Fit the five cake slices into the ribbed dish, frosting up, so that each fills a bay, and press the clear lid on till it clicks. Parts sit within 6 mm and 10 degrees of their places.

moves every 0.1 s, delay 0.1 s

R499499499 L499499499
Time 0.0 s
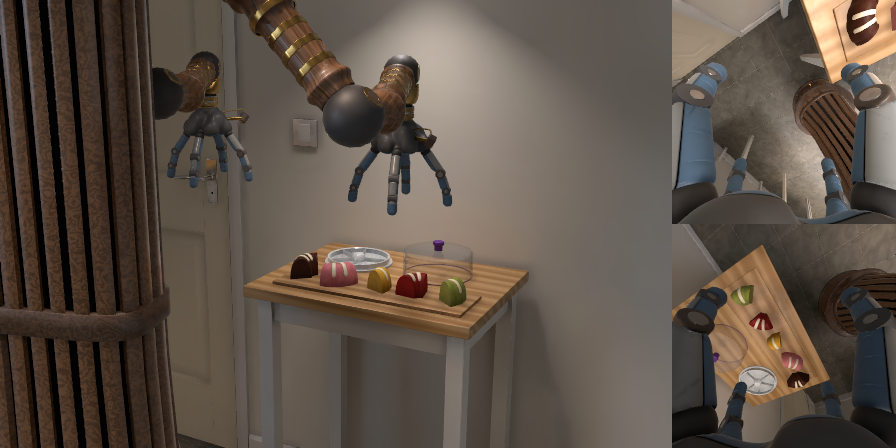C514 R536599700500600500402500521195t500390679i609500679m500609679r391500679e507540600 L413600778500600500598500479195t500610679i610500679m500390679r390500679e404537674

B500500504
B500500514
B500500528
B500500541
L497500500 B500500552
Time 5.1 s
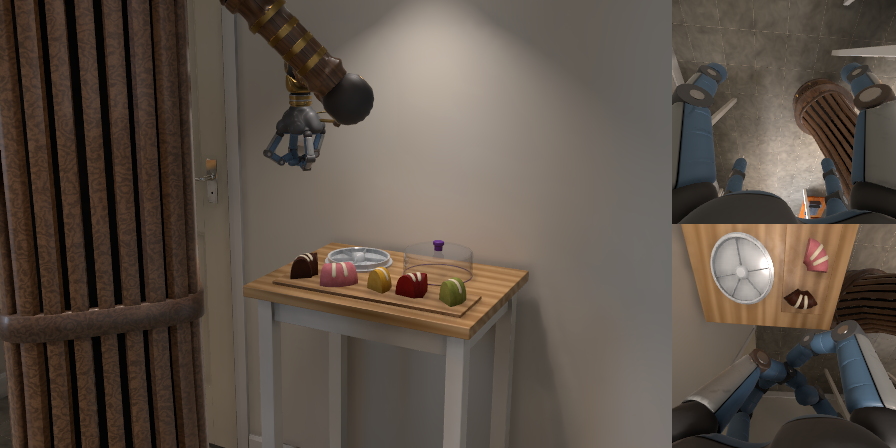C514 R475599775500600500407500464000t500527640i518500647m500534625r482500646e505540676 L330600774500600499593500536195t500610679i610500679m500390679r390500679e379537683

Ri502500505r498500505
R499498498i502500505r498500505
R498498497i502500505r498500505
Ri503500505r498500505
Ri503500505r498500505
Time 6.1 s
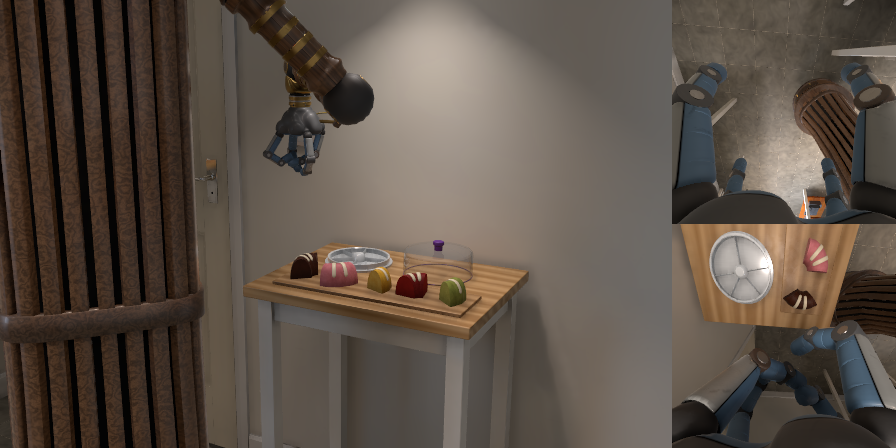C514 R475600774500600500407500462000t500527640i526500663m500533625r475500662e506540676 L330600774500600499593500536195t500610679i610500679m500390679r390500679e379537683

R502530483500485500500i503500505r497500505
R503539478501480500500i504500505r496501505
R504545475501476500500i504500505r496501505
R504548475500476500500i505500504r496500505
R504548476500478500500i505500504r495500504
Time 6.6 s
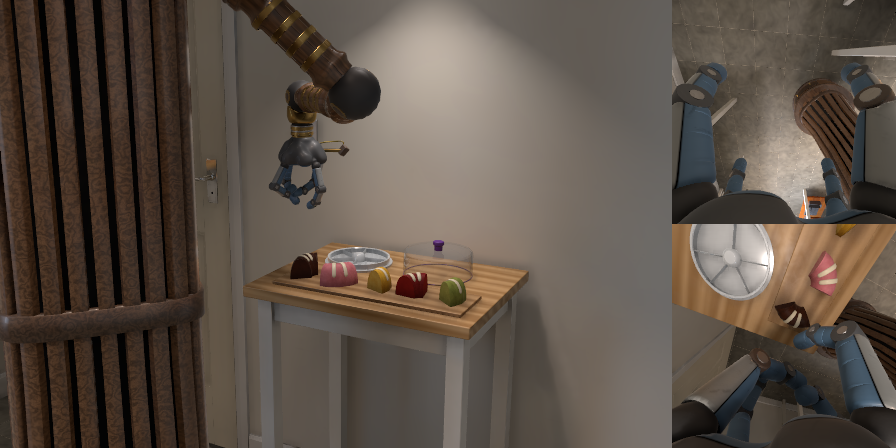C514 R477621764500600500426500432000t500527640i532500671m500533625r469500670e509537667 L330600774500600499593500536195t500610679i610500679m500390679r390500679e379537683

R502544482501483500500i505500504r495500504
R501539490501491500500i504500504r495500504
R499531495500496500500t500508483i504500504r496500504
R499522497i505500504r495500504e492509503
R500512499t500508482r496500503
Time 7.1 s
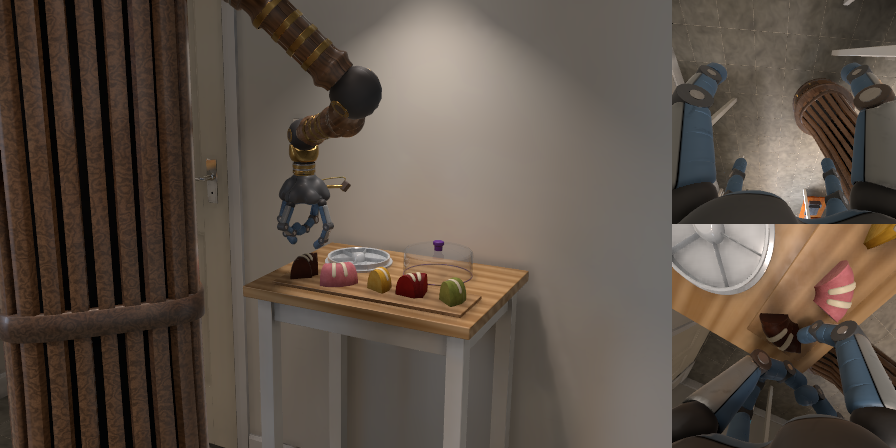C514 R478642758500600500443500418000t500527640i539500677m500533624r461500676e509536665 L330600774500600499593500536195t500610679i610500679m500390679r390500679e379537683

R499505499
Rt500507482
hold
hold
R499507500
R497515501501500501500
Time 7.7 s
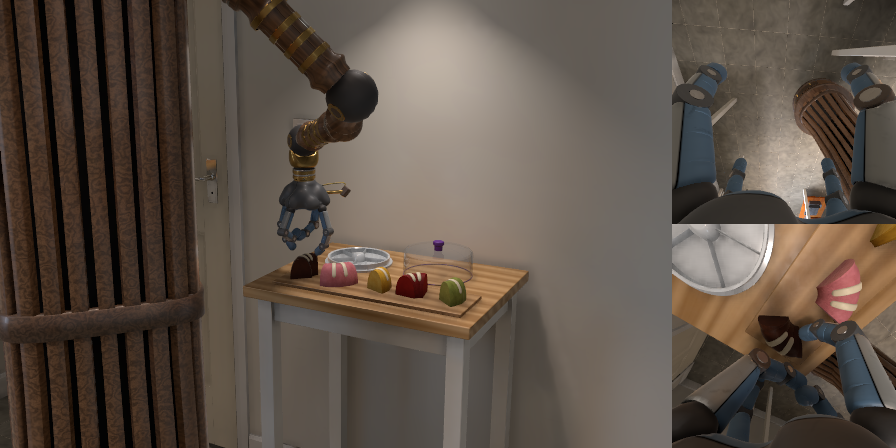C514 R478645758500600500443500418000t500527640i542500679m500534625r458500679e507538665 L330600774500600499593500536195t500610679i610500679m500390679r390500679e379537683

R497519501
R499519500t500508484
R499514499
R499507499t500508482
hold
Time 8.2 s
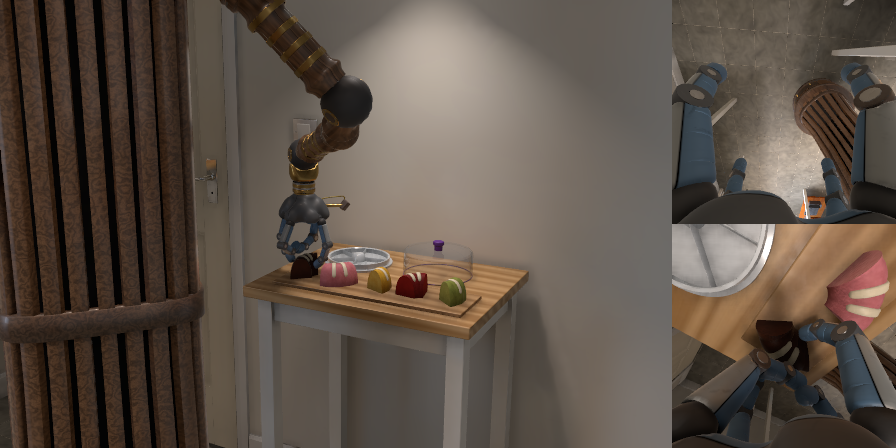C514 R477655759499600500443500418000t500527640i542500679m500534625r458500679e504541667 L330600774500600499593500536195t500610679i610500679m500390679r390500679e379537683

hold
Rt500507482
hold
Rt500508484i491500501r508500501
Ri492500501
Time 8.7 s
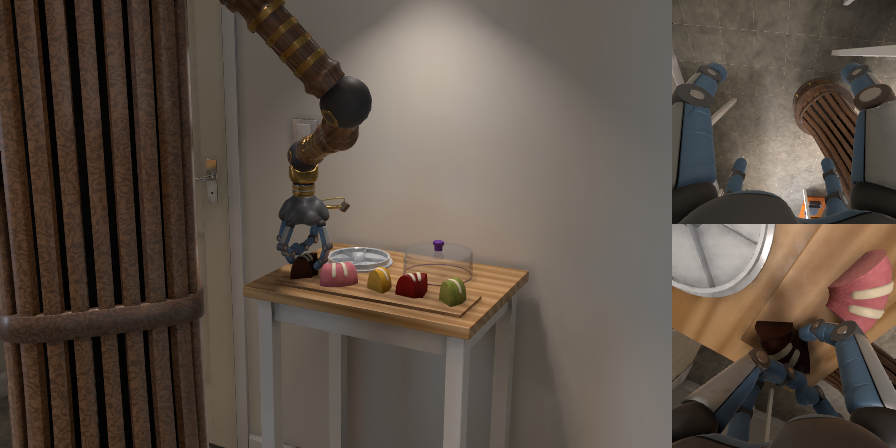C514 R477655759499600500443500418000t500527640i542500679m500534625r458500679e504541667 L330600774500600499593500536195t500610679i610500679m500390679r390500679e379537683

Rt500508482i492500501r508500501
Rt500507482i491500500r508500501
Ri491500500r509500500
Ri492500500r509500500
Ri491500500r511500499
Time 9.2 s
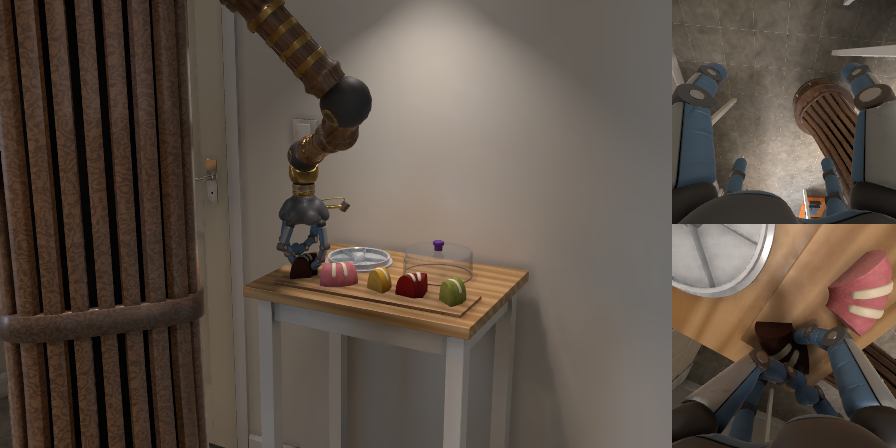C514 R477655759499600501443500418000t500527640i533500681m500534625r467500681e504541667 L330600774500600499593500536195t500610679i610500679m500390679r390500679e379537683

Ri489500498r512500497
hold
hold
R499496498r511500496
R499489498
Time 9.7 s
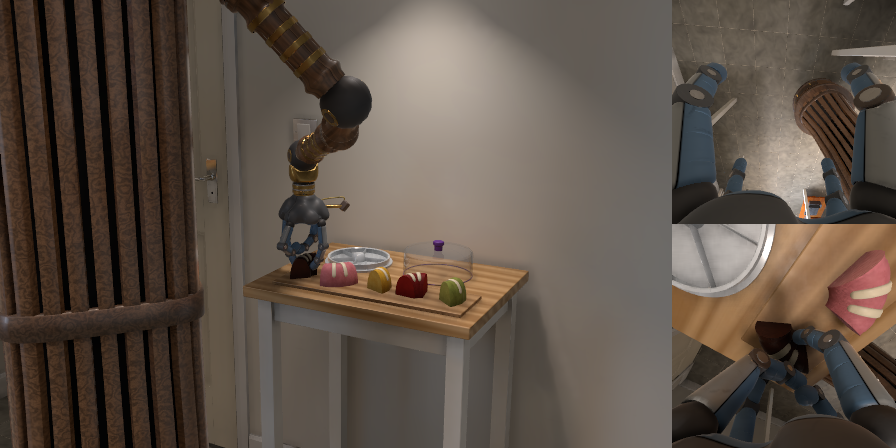C514 R477655759500600500443500418000t500527640i531500683m500533625r469500683e504541667 L330600774500600499593500536195t500610679i610500679m500390679r390500679e379537683

R500476499
R502466501500503500500
R511467508500514500500
R521473516500527500500
R528485522499536500500
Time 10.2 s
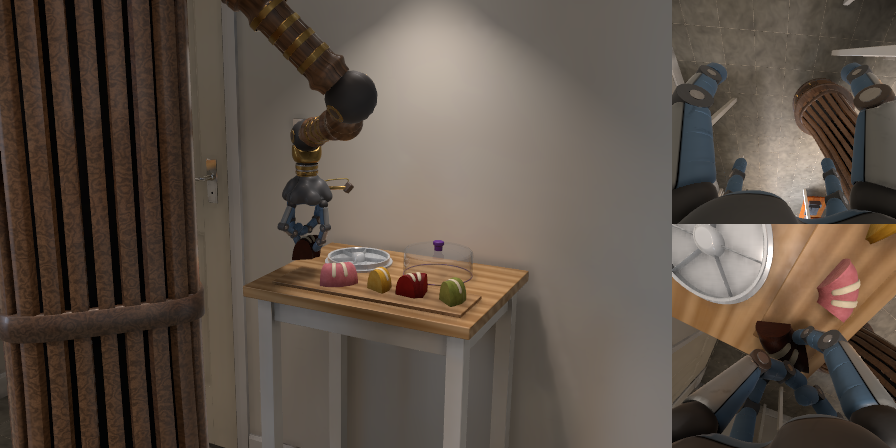C514 R481641762500600501431500428000t500527640i531500683m500533625r471500682e507538665 L330600774500600499593500536195t500610679i610500679m500390679r390500679e379537683

R531495525499540500500
R532499526500540500500e477522518
R532499526500540499500
R532499525500541498500
R532499525501541498500
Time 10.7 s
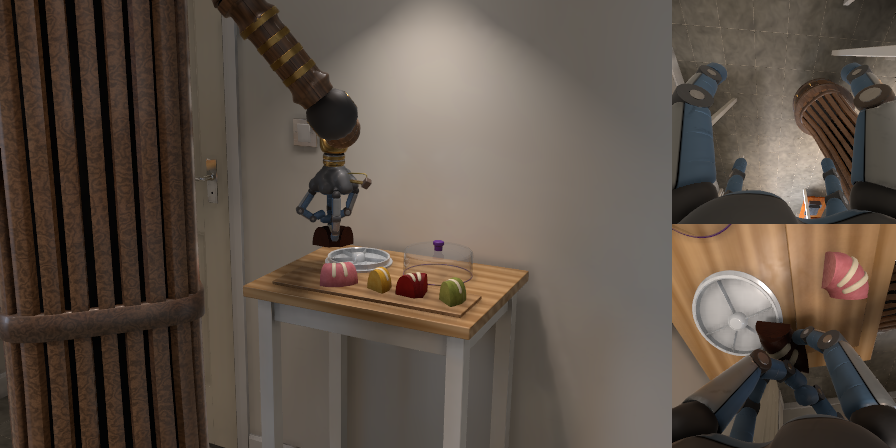C514 R498638777499600499400499494000t500527640i530500683m500533624r471500682e497548672 L330600774500600500593500536195t500610679i610500679m500390679r390500679e379537683

R532499525501541499500
R532499525501541499500
R532499525501540498500
R531500525501538498500
R527502522501534498500
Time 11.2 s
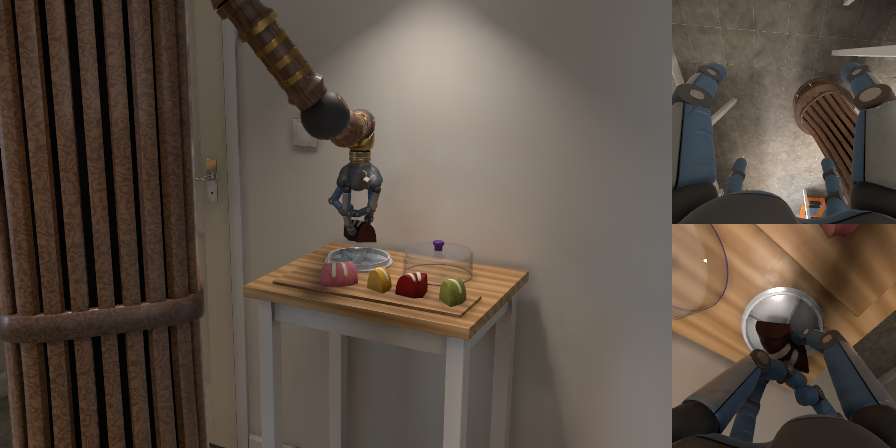C514 R516639791499600500425500566000t500527640i530500683m500534625r471500682e493550688 L330600774500600500593500536195t500610679i610500679m500390679r390500679e379537682

R522505518501528498500
R514510511501519499500e498496524
R507513506501510499500
R502510502
R500504500
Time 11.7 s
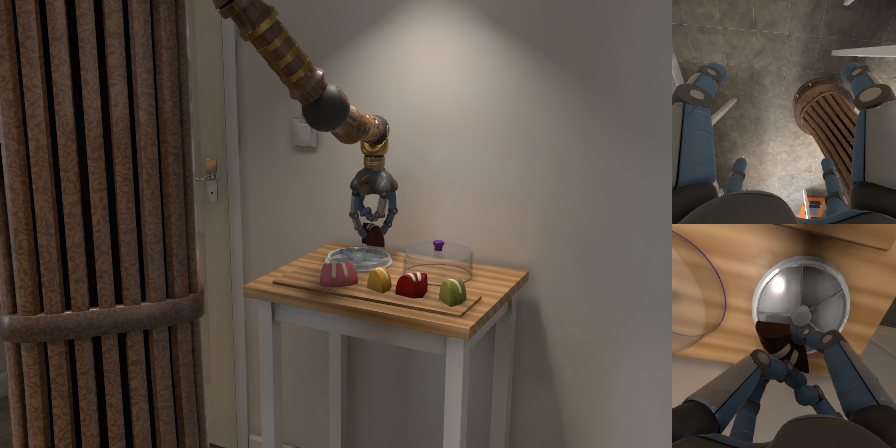C514 R525645798500600500455500589000t500527640i530500683m500533624r471500682e493547702 L330600774500600500593500536195t500610679i610500679m500390679r390500679e379537682

R499500499501500499500
hold
hold
R500503498
R501508498500499501500
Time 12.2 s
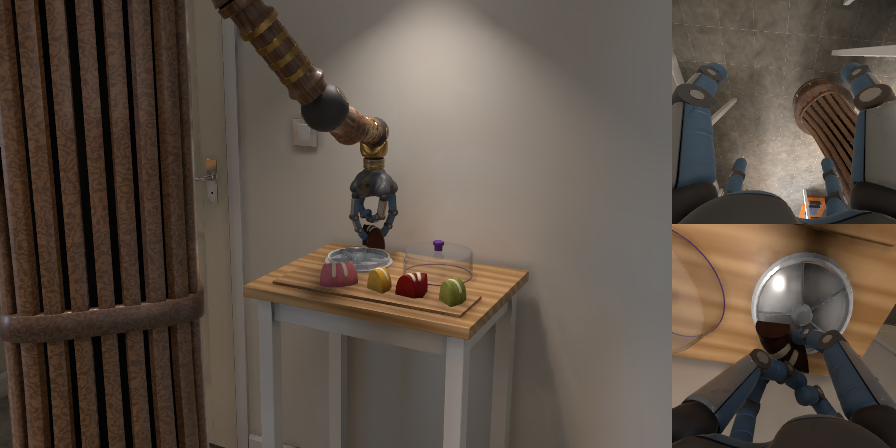C514 R525645799501600500455500589000t500527640i530500683m500534625r472500682e492548702 L330600774500600499593500536195t500610679i610500679m500390679r390500679e379537682

R501513498
R501516498499500501500
R500515498
R500511499
R499506499
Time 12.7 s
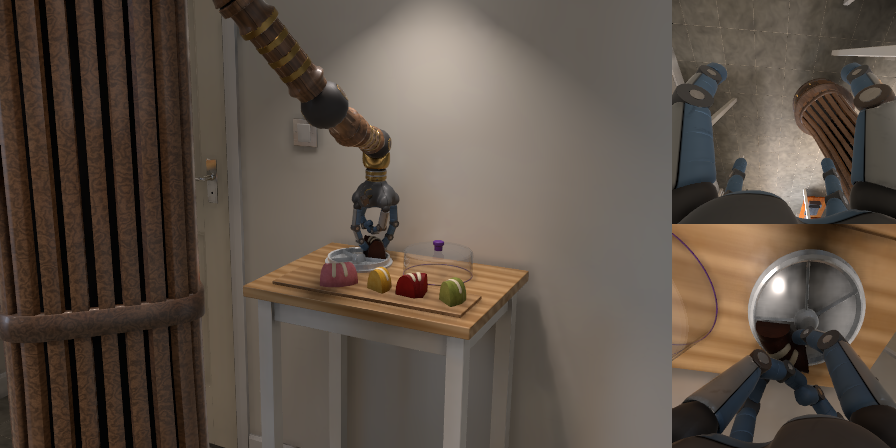C514 R526654798499600499455500589000t500527640i530500683m500533624r472500682e492546706 L330600774500600499593500536195t500610679i610500679m500390679r390500679e379537682

R499501498501500500500
hold
hold
hold
Ri510500501r491500500
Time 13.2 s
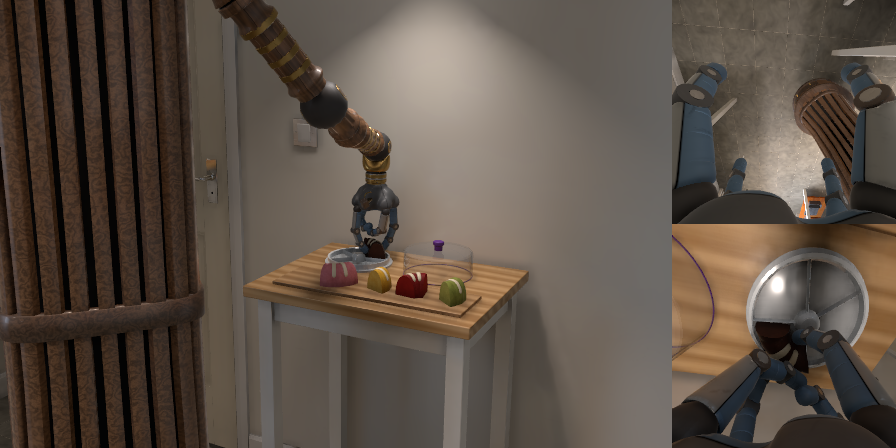C514 R525655798499600500455500589000t500527640i530500683m500533625r472500682e492546707 L330600774500600499593500536195t500610679i610500679m500390679r390500679e379537682

Ri508500500r492500499
Rt500508483i508500499r492500499
Ri508500499r491500500
R499499498i509500500r495500501
Rt500508482i510500501r498500501
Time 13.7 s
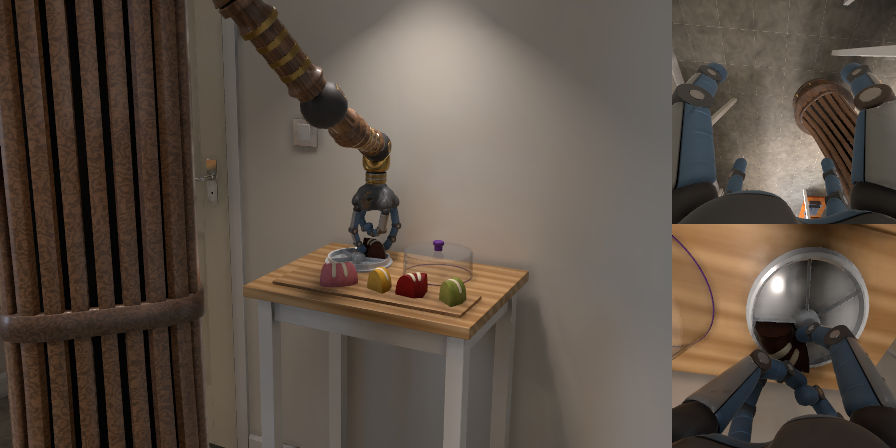C514 R526655798499600500455500589000t500527640i538500682m500533625r461500681e492546707 L330600774500600499593500536195t500610679i610500679m500390679r390500679e379537682

Ri510500503
Rt500507482i506500503
Ri501500502
Ri497500502
Ri496500502
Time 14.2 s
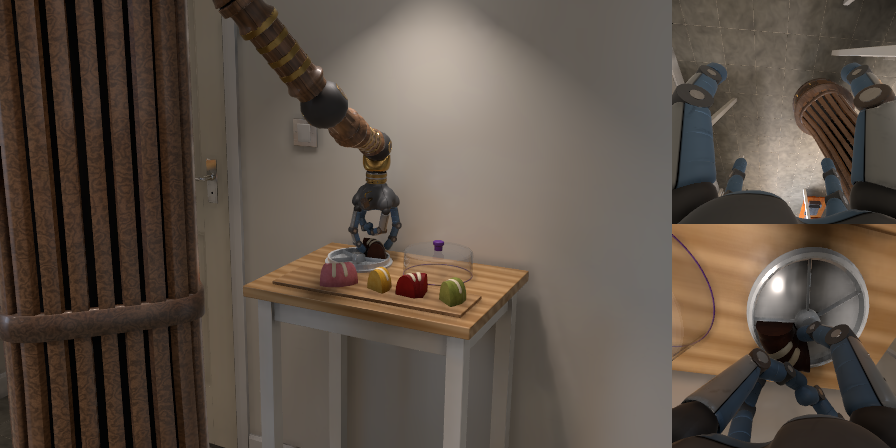C514 R526655798499600500455500589000t500527640i539500682m500534625r461500682e492546707 L330600774500600499593500536195t500610679i610500679m500390679r390500679e379537682

Ri497500502
R500498499t500508483i501499502
R500491498i505499501
R500481497500501500500t500508482i509499499
R501469489500506500500i508500499r499500499e501504484
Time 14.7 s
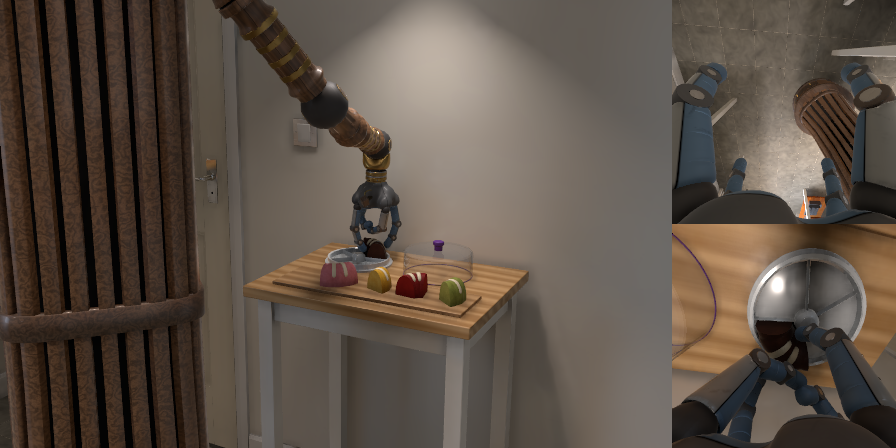C514 R526653798499600500455500589000t500527640i537499685m500534625r461500682e492546706 L330600774500600499593500536195t500610679i610500679m500390679r390500679e379537682

R504463478500512500500i507501499r498500498e499509473
R509474460500523500500i503501498r497500498e492515464
R513490446499532500500r498500498e483519461
R514499441499535500500t500508484i500500497e475520463
R514500440499536500500i498500497r499500499e472519468
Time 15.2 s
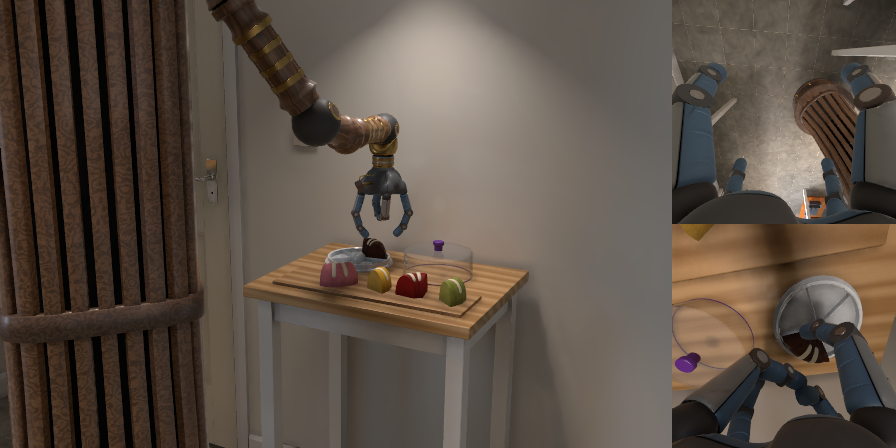C514 R531641780499600500493500600000t500527640i544500682m500534625r459500680e488554688 L330600774500600499593500536195t500610679i610500679m500390679r390500679e379537682

R514500440499537500500t500507482e469518473
R514501440499536500500e468516478
R514501440499536500500e469514483
R514500440498536500500e470512488
R514500441498536500500
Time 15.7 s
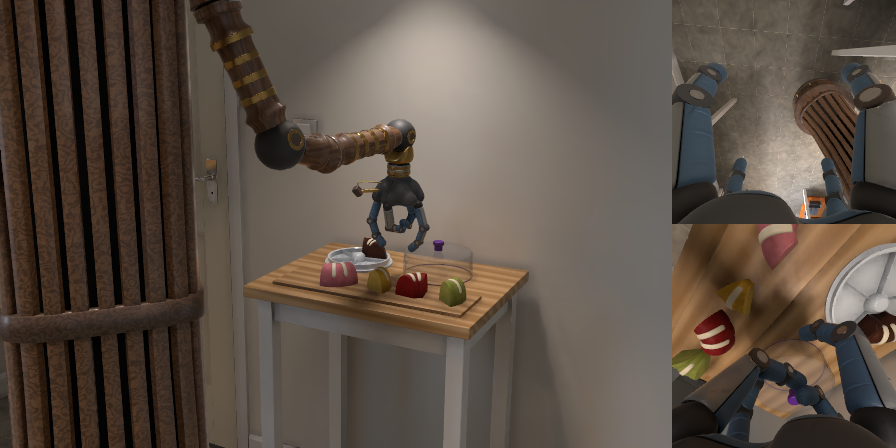C514 R539641748499600501557499582000t500527640i542500679m500534625r458500679e469564672 L330600774500600499593500536195t500610679i610500679m500390679r390500679e379537683

R513501443499534500500t500508484
R512502449499530499500t500508483
R510503457499526500500t500508482
R507507470499518500500
R504510481499511500500
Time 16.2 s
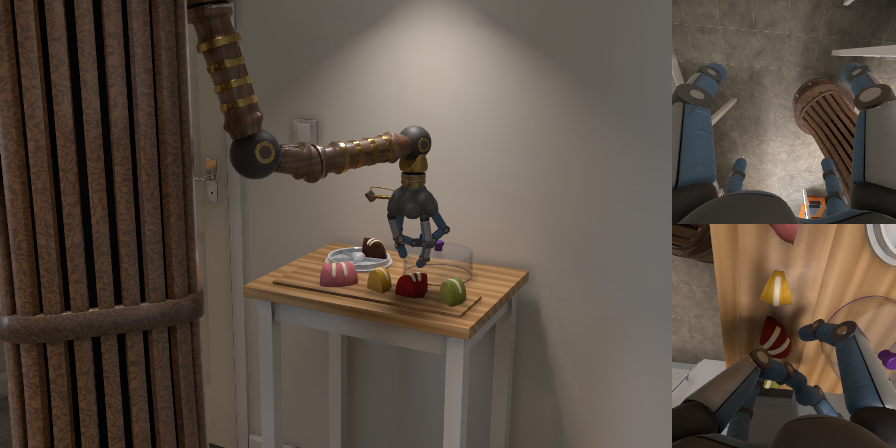C514 R546642722500600501592500539000t500527640i542500679m500534625r458500679e456569669 L330600774500600499593500536195t500610679i610500679m500390679r390500679e379537683

R501507490499505500500
R500503495499502500500e500500503
R499501498t500508484e500500503
Rt500508483
Rt500507482
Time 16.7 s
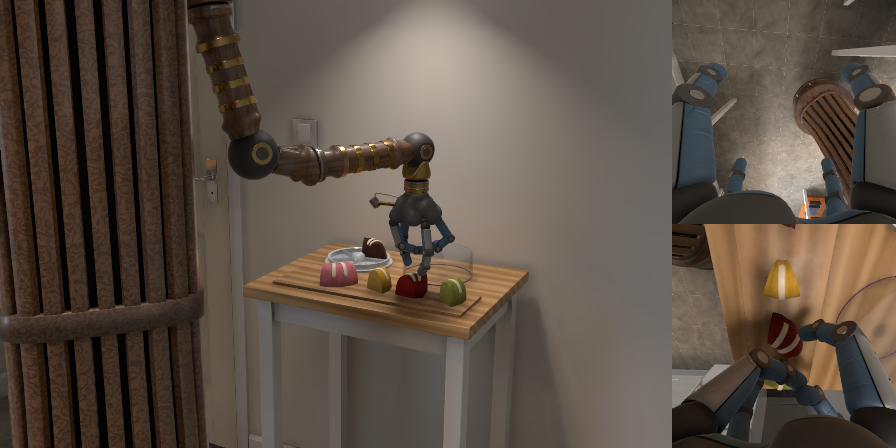C514 R547645719500600500595500532000t500527640i542500679m500534625r458500679e455569670 L330600774500600499593500536195t500610679i610500679m500390679r390500679e379537683

Rt500507482
R500500498
R500507498
R499514499500501500500
R499519499t500508484
R499519498t500508483
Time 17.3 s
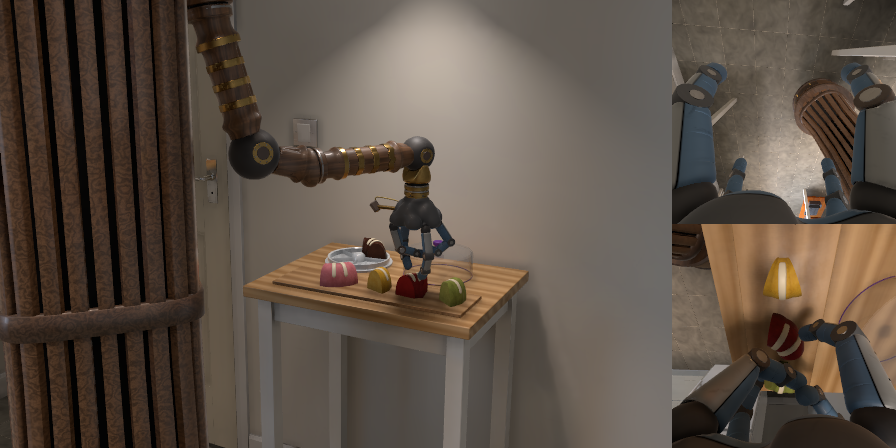C514 R547648719500600500595500531000t500527640i542500679m500534625r458500679e456569669 L330600774500600499593500536195t500610679i610500679m500390679r390500679e379537683

R499513498t500508482
R499506499
R499502499
hold
hold
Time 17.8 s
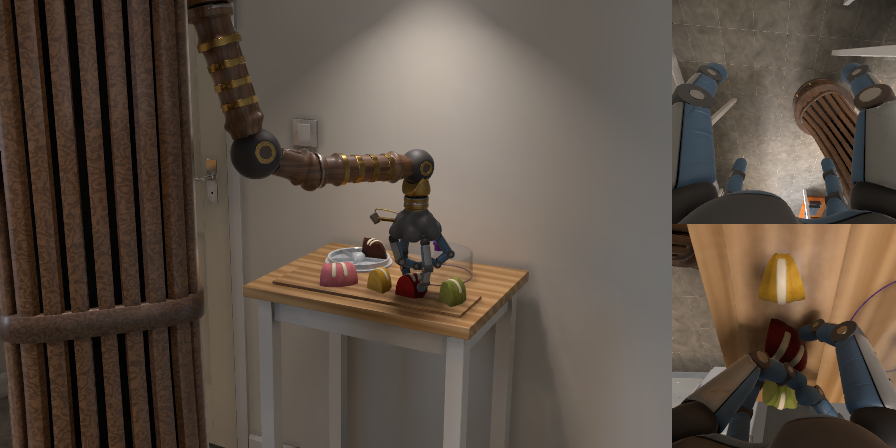C514 R547655718500600500595500531000t500527640i542500679m500534625r458500679e456568669 L330600774500600499593500536195t500610679i610500679m500390679r390500679e379537683

Rt500508484
Rt500508483i492500501r508500501
Rt500507482
Rt500507482i492500501r508500501
Ri492500501r508500501
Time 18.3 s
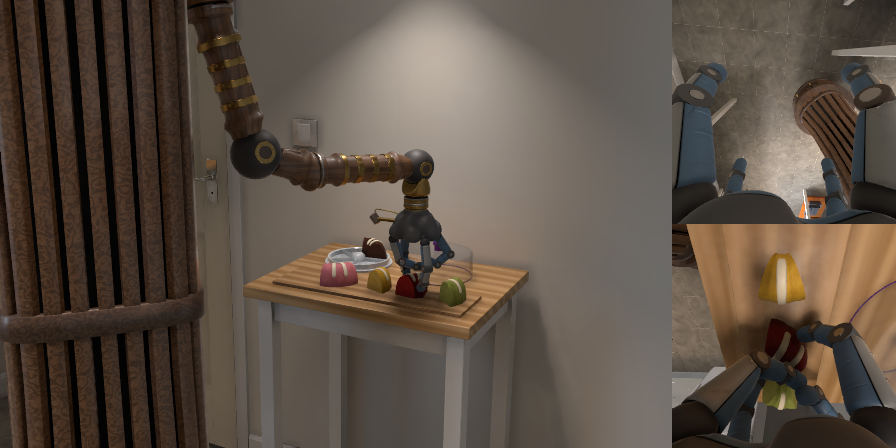C514 R547655718500600500595500531000t500527640i537500680m500534625r463500680e456568669 L330600774500600499593500536195t500610679i610500679m500390679r390500679e379537683

Ri491500500r509500500
Ri490500499r510500499
Rt500508484i488500498r511500498
Rt500508483i487500497r513500497
Rt500508482
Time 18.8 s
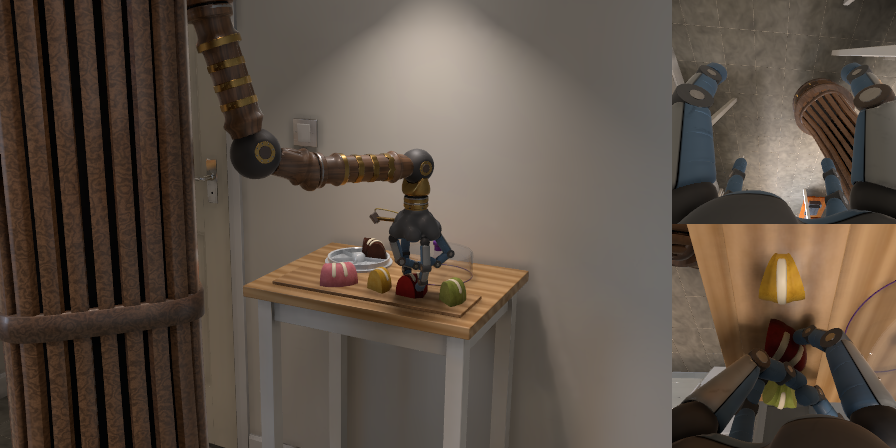C514 R547655718500600500595500531000t500527640i532500682m500534625r468500682e456568669 L330600774500600499593500536195t500610679i610500679m500390679r390500679e379537683

hold
hold
R499495499
R499488499
R499476499
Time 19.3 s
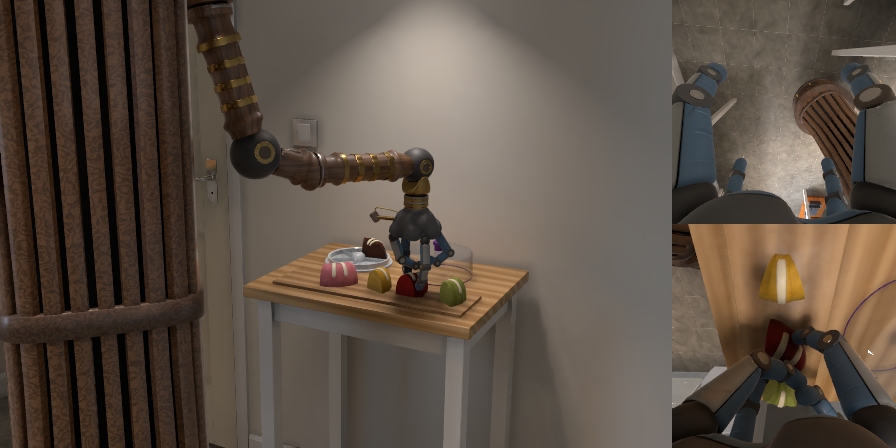C514 R547653719500600500595500531000t500527640i530500683m500534625r470500683e456569669 L330600774500600499593500536195t500610679i610500679m500390679r390500679e379537683

R497466501500499500500
R491464513500495500500e498500504
R483470528500490500500
R475482542500486500500
R471493550500484500500
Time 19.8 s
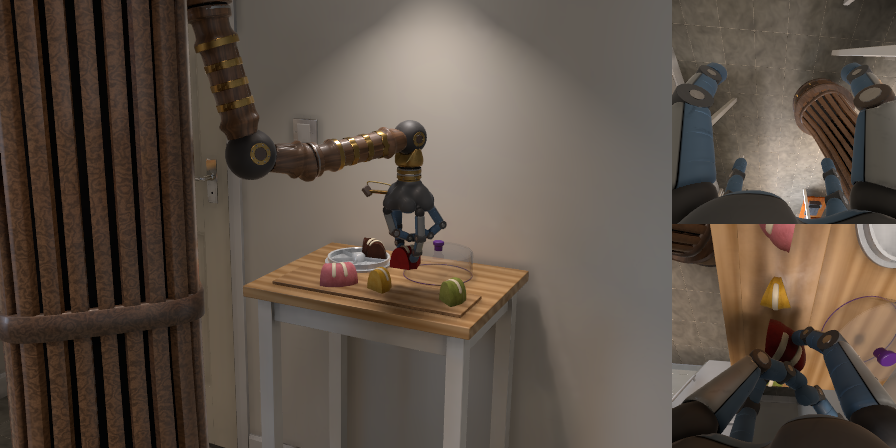C514 R542638727501600500591499541000t500527640i529500683m500534625r471500683e453569671 L330600774500600500593500536195t500610679i610500679m500390679r390500679e379537683

R469499553500483501500e509498509
R470499552500482501500
R469499552501482500500
R469499552501482500500e519494511
R469498552501482500500e524493515
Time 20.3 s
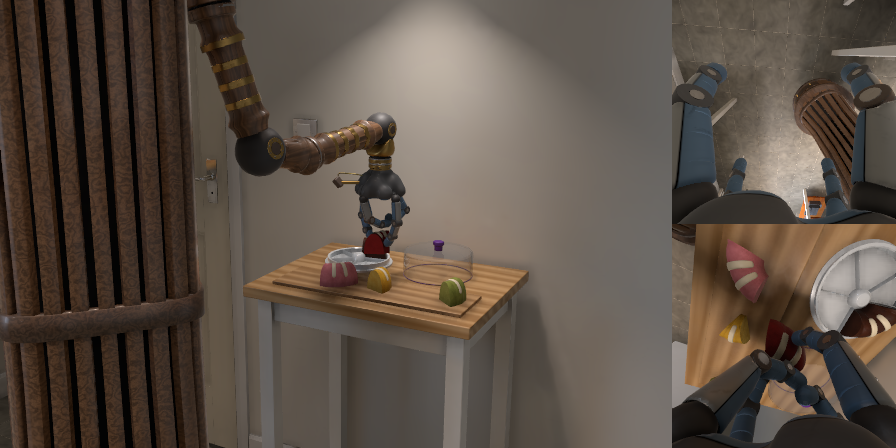C514 R525637757500600499573500569000t500527640i529500683m500534625r471500683e458568675 L330600774500600499593500536195t500610679i610500679m500390679r390500679e379537683

R469498553501482500500e527490518
R470498552502483500500e528489521
R471499550502484501500e526487525
R475499543501485501500e522488527
R479499537501487500500
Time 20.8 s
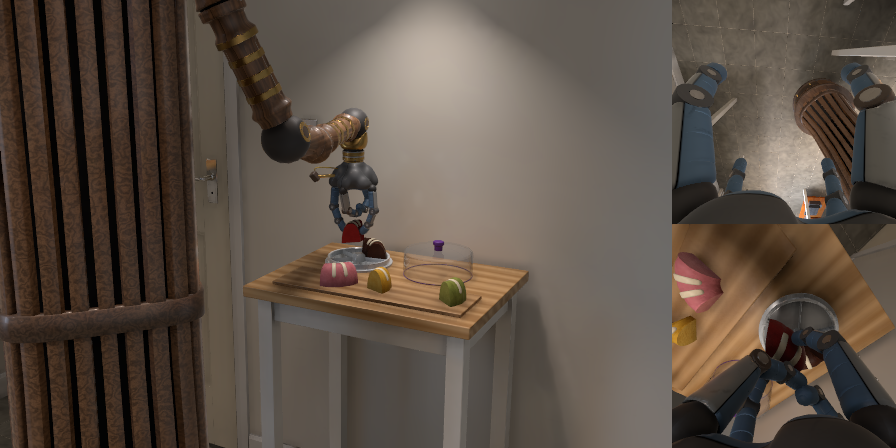C514 R509637785500600499547501588000t500527640i529500683m500534625r471500683e471563686 L330600774500600499593500536195t500610679i610500679m500390679r390500679e379537682

R484501527502491500500
R489503517502494501500
R494502508
R497500503501499500500
hold
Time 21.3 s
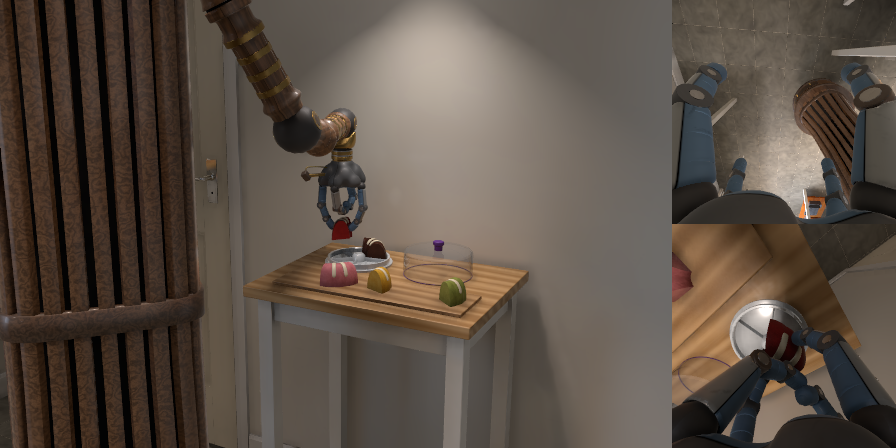C514 R502639797500600500535500594000t500527640i529500683m500534625r471500683e477559695 L330600774500600499593500536195t500610679i610500679m500390679r390500679e379537682

hold
hold
R500503499501500501500
R500508499
R500515499501500501500
R499521500501500501500
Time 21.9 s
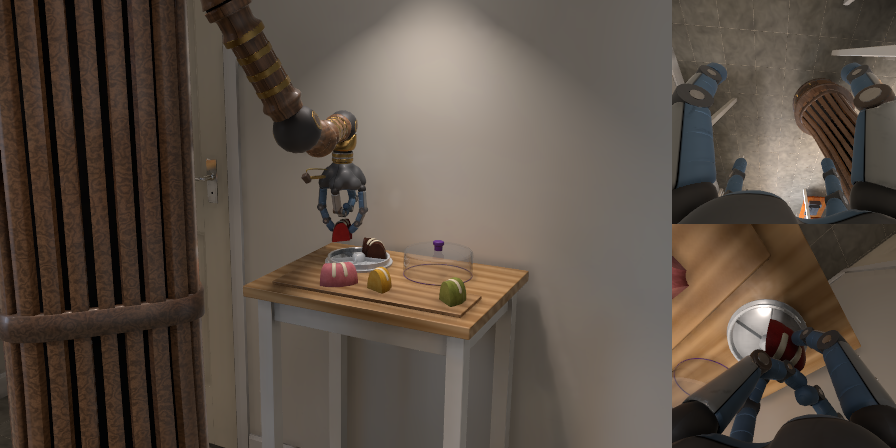C514 R502641797499600500535500594000t500527640i529500683m500534625r471500683e477559696 L330600774500600499593500536195t500610679i610500679m500390679r390500679e379537682

R499524499500500501500
R500522498
R500516498
R499510499501500500500e497500506
R499505499
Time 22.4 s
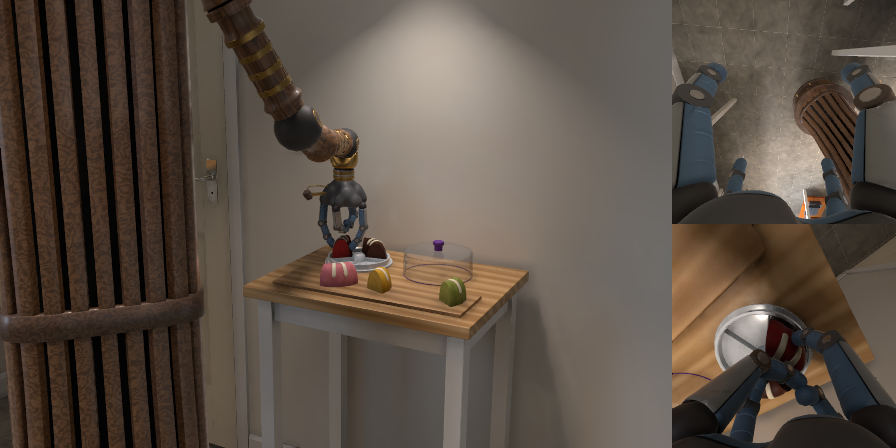C514 R502653797498600500535500594000t500527640i529500683m500534625r471500683e477558698 L330600774500600499593500536195t500610679i610500679m500390679r390500679e379537682

R499502498
hold
hold
hold
Rt500508483i508500499r492500499
hold
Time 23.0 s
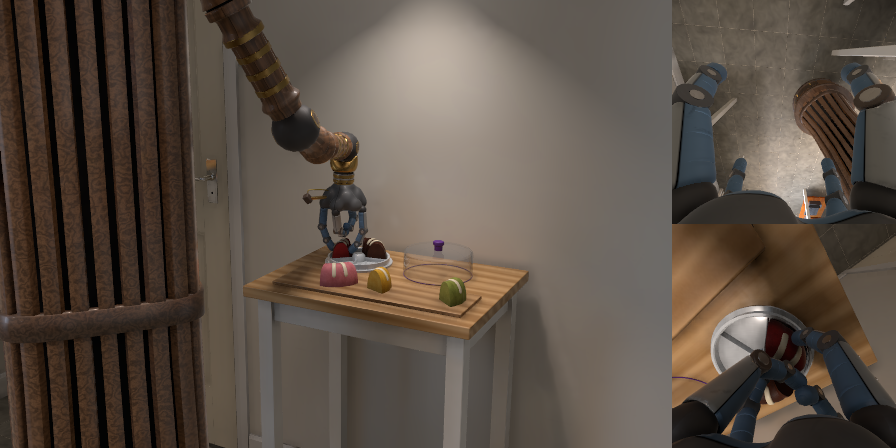C514 R502655797498600501535500594000t500527640i529500683m500534625r471500682e476558699 L330600774500600499593500536195t500610679i610500679m500390679r390500679e379537682

Rt500507482i508500499r492500499
Ri510500500r490500500
Rt500507482i506500499r493500500
Ri503500500r493500500
Rr492500501
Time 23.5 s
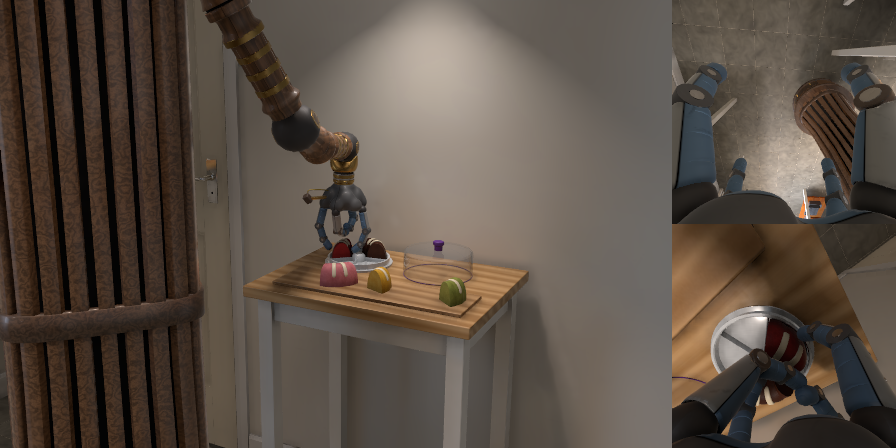C514 R502655797498600501535500594000t500527640i540500681m500534625r462500681e476559699 L330600774500600499593500536195t500610679i610500679m500390679r390500679e379537682

Rr492499501
Rr492499502
Rt500508483r492499503
Rr495499503
Rt500508482r498500503
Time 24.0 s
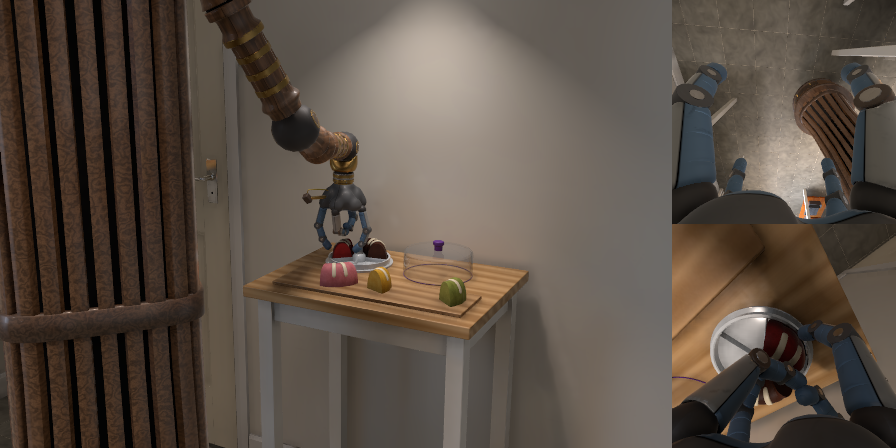C514 R502655797498600501535500594000t500527640i541500681m500534625r458500681e476558699 L330600774500600499593500536195t500610679i610500679m500390679r390500679e379537682

R500499498r499500503
R499491499r499501502
R500482497r499501501
R506470490500501500500i500500499r500500498
R513464479500502500500t500508484i501500498r499500498
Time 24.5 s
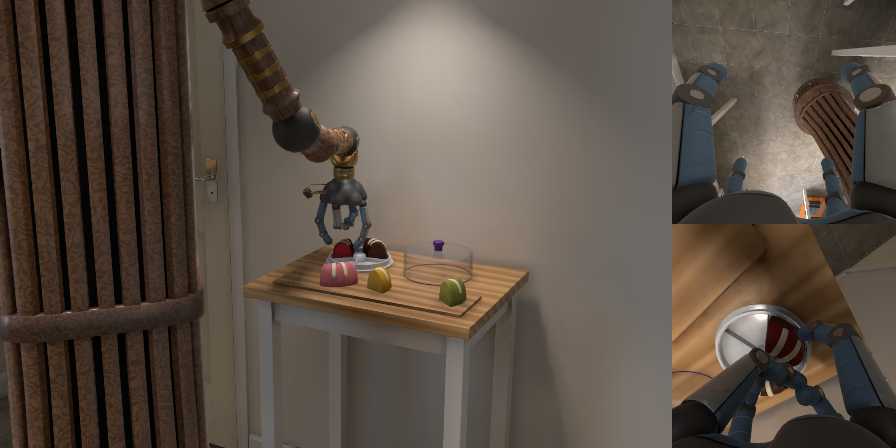C514 R503650797498600501535500594000t500527640i541500681m500535625r458501683e476559697 L330600774500600499593500536195t500610679i610500679m500390679r390500679e379537682

R522474465500503500500t500508483r498499498e496506476
R531490453499505500500t500507482r499500497e492507474
R535499448499505500500t500507482i501500499e492506474
R536500448499505500500e493505476
R535500449499505500500e494503479
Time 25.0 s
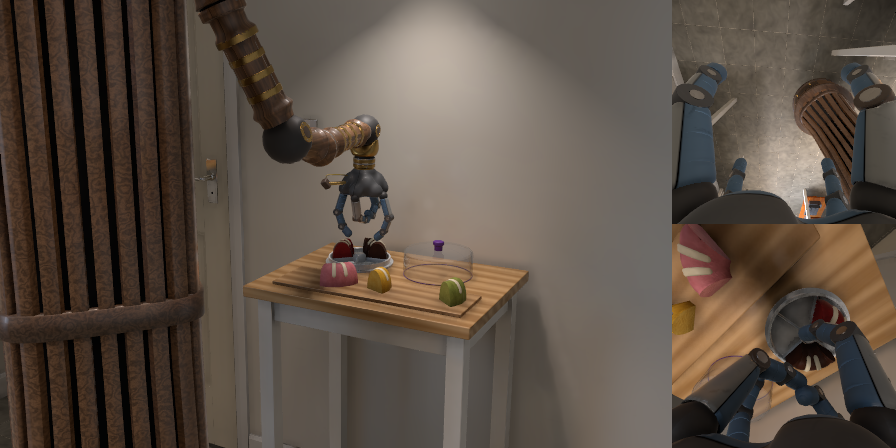C514 R518641775499600502542499591000t500527640i542500679m500534625r458500679e472563683 L330600774500600499593500536195t500610679i610500679m500390679r390500679e379537682

R535500448499506500500e496502480
R535499448499506500500t500508484e499501481
R535499448499505499500t500508483e501499483
R535499448499505499500t500508482e504497484
R535499448499505500500e507496484
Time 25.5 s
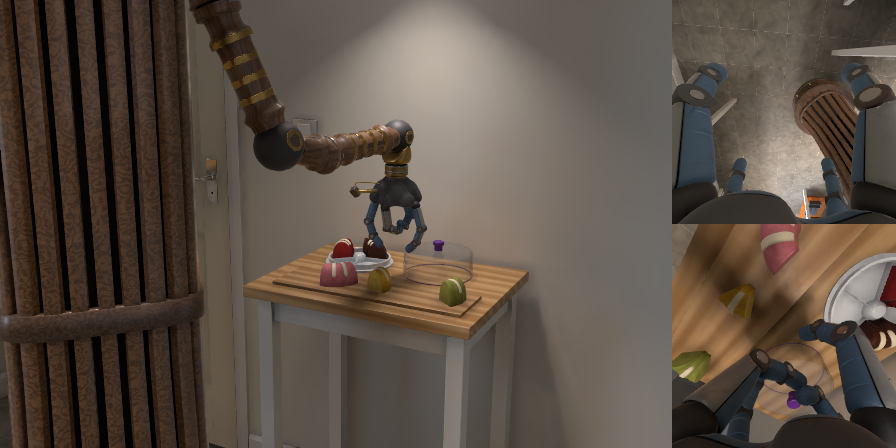C514 R538641748499600501551500586000t500527640i542500679m500534625r458500679e468564671 L330600774500600499593500536195t500610679i610500679m500390679r390500679e379537683

R535499449499505500500e510495485
R535499450499505499500e511494485
R534499450499505499500e513492484
R533499451499505499500t500508484e515491485
R529500457500505499500t500508483e515491487
